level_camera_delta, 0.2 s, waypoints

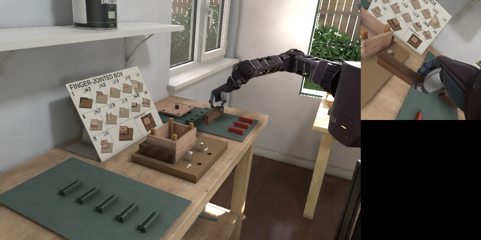R 175 410 1188, -5 99 -9, -88 0 48, 11, tips 13 26 104, 20 50 105, 6 50 105, -8 34 48, -18 35 43. Base. Camera 549, 2 37 93, 100 -5 0

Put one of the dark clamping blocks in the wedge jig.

R474502446500500500489t501515495i499494498m499491496r500500500l500500500 B500500500
